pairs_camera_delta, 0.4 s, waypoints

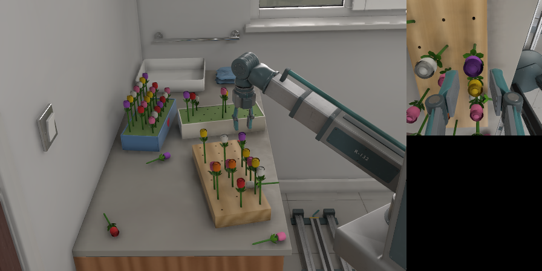R 138 -38 1592, 1 82 57, 98 -11 14, 34. Base. Camera 983, -3 -87 -49

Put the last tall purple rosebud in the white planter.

position x=-1 y=+37 z=+22 rotation rx=-0.1 ry=+0.0 rz=+0.0
